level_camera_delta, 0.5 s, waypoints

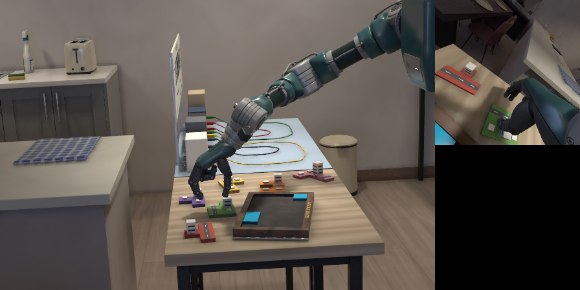R -40 541 1704, 0 100 0, -100 0 -2, 48, tips 15 15 124, 23 78 125, 6 78 125, -10 40 66, -21 39 60. Base. Camera 604, -1 24 97, 100 5 0

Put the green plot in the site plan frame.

R537500539500491500501t500500500i500500500m500500500r500500499l500500501 B500500500
